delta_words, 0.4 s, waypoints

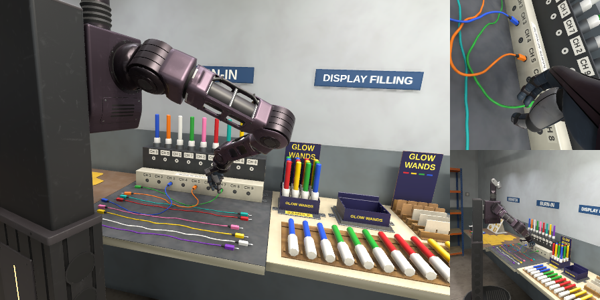R -15 350 919, 20 97 16, -53 -4 85, 20, tips 12 23 104, 20 55 105, 5 56 105, -8 34 56, -18 32 50. Base. Camera 421, 1 20 98, 100 -5 0

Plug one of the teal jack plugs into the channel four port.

R right 67 down 10 near 44 tipaway 1 cw 25 tipleft 1 open 1t501500500i500500500m500500500l500500500 B500500500
